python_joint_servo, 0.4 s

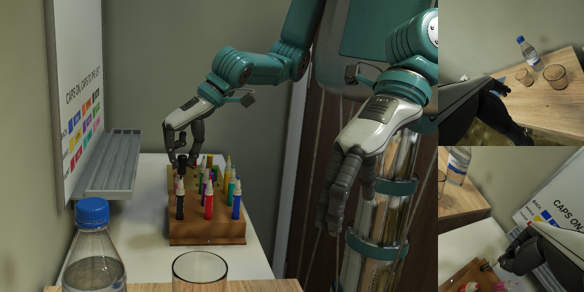R joints 4 12 -20 97 -12 -66 41, 441 -212 176, 2 -1 -100, 96 -27 2, 7, tips 15 30 124, 16 58 126, 7 45 63. L joints 14 20 -27 107 0 -81 42, 458 201 256, 0 0 -100, -98 -20 0, 96, tips 15 12 123, 21 -106 124, 4 -106 125. Torso joints 522. Base. Camera 871 463 466, -59 -75 -30, -80 60 6
right.servo_j([0.077, 0.208, -0.354, 1.693, -0.203, -1.153, 0.715])
right.gripper.move(0.007)
right.move_thumb(0.015, 0.030, 0.124)
right.move_index(0.016, 0.058, 0.126)
right.move_middle(0.007, 0.045, 0.063)
left.servo_j([0.242, 0.346, -0.470, 1.867, -0.006, -1.407, 0.727])
left.gripper.move(0.096)
left.move_thumb(0.015, 0.012, 0.123)
left.move_index(0.021, -0.106, 0.124)
left.move_middle(0.004, -0.106, 0.125)
torso.move(0.522)
base.move(0.000, 0.000, 0.000)

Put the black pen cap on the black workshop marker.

right.servo_j([0.102, 0.229, -0.418, 1.568, -0.221, -1.056, 0.806])
right.gripper.move(0.000)
right.move_thumb(0.017, 0.037, 0.122)
right.move_index(0.017, 0.051, 0.123)
right.move_middle(0.006, 0.044, 0.063)
